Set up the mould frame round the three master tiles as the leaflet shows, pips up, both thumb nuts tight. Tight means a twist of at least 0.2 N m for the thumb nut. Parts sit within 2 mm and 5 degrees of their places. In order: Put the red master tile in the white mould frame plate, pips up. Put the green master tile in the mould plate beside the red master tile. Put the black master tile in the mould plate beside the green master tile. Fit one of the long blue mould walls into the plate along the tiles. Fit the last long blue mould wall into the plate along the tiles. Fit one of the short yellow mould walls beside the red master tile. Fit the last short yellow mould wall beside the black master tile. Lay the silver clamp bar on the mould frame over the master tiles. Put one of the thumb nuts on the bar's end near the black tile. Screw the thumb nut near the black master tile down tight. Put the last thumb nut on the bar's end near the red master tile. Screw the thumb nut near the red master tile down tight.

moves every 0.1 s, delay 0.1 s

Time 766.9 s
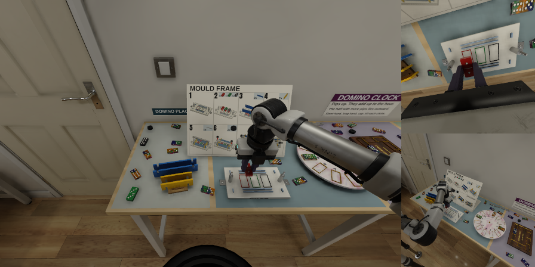C542 R542618331496600503600504501023e591560253 E506541

R499522498503500506500
R499522500502500503500
R500518500
R500512500500500500500
R500506500
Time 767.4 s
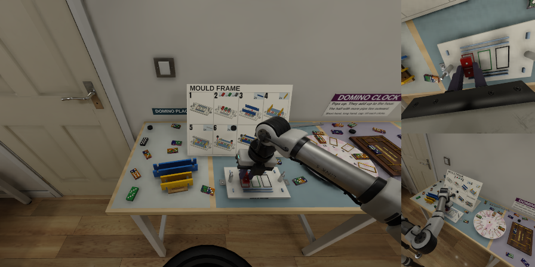C542 R541628331490599506599510501023e593568249 E506541

hold
hold
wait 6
R500504500
R500508500
R500508500
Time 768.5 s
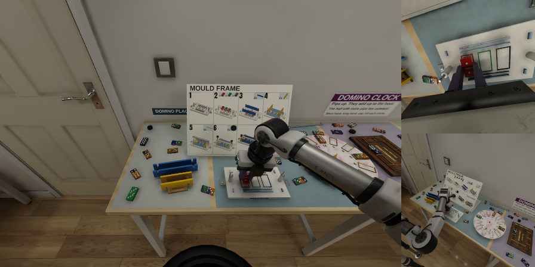C542 R541629331490599506600510501023e593569250 E506541

R500505499
R501502498499500498500
R502501498498500496500
R501502499496500494500
R500503500495500492510
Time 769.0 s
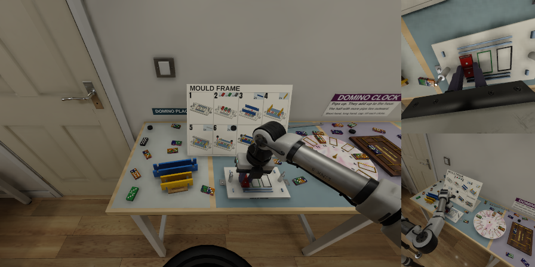C542 R542631330493600505600507501023e593568251 E506541

R500502500496500494506
R499502500
hold
hold
hold
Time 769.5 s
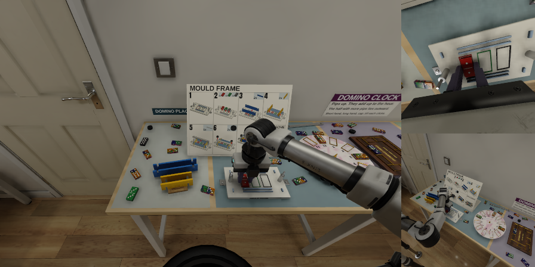C542 R542632330500600500600500500029e591564256 E506541

hold
hold
hold
R500494500
R500487500
R500475500
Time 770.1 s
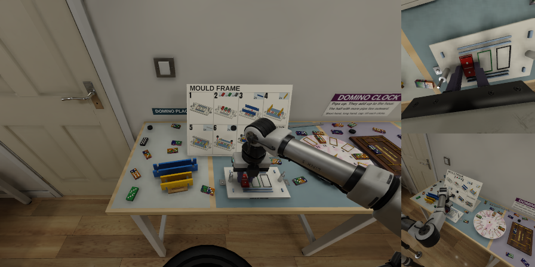C542 R541630330500600500600500501029e591564256 E506541

R498466500
R484465498500501500500
R468472496500502500500
R455484495500502500500
R449495495500503500500
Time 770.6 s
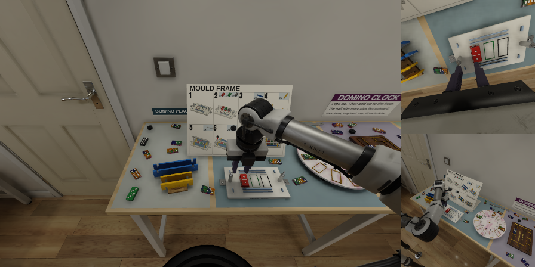C542 R530615329501600500600499498029e588554261 E506541

R446500494500503501500
R445500494500503501503e486493540
R445500494500503500500e486506548
R446500494500503500500e482505550
R446501494500503501500
